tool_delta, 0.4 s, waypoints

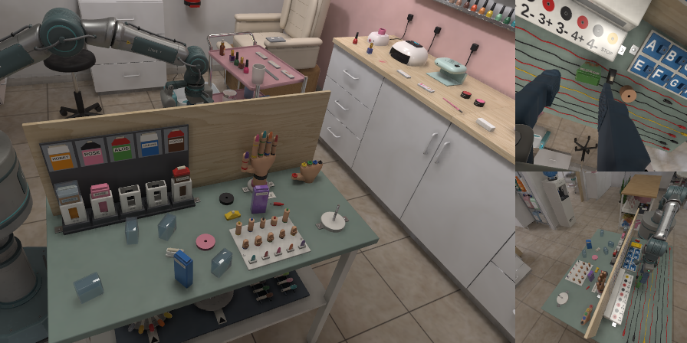R -151 726 1133, -2 100 3, -84 0 -54, 63. Base. Camera 878, 7 63 77, 99 -12 0

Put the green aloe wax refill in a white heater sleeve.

R503497552500500500500 B500500500
